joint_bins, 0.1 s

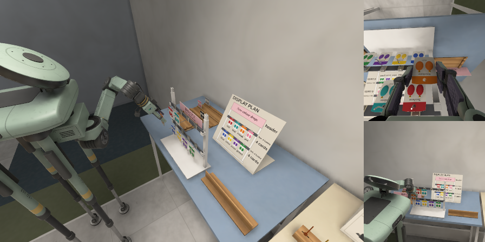R joints -71 112 49 133 77 96 102, 600 -9 211, 51 8 -85, -14 99 1, 51. Torso joints 605. Base. Camera 499 -782 747, 22 77 -60, 95 -32 -7

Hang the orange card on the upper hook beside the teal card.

146 132 131 123 130 134 115 96 128 128 128 128
